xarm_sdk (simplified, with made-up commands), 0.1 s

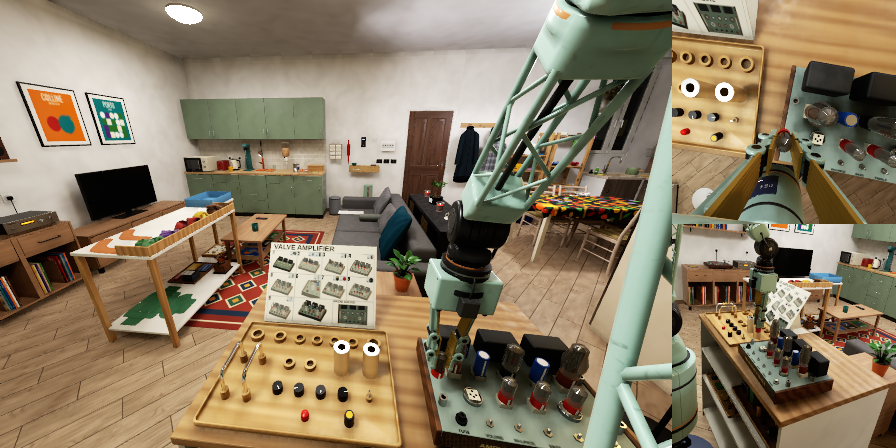R 406 -178 1053, 2 3 -100, -39 -92 -4, 25. Base. Head -17 20. Camera 70 183 1545, 90 -27 -34, -29 -96 0
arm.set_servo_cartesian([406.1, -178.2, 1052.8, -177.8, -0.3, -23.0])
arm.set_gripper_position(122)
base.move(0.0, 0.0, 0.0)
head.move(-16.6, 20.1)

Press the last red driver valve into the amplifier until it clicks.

arm.set_servo_cartesian([378.5, -225.3, 1050.8, -179.8, 0.0, -24.5])
arm.set_gripper_position(0)
base.move(0.1, 0.0, 0.0)
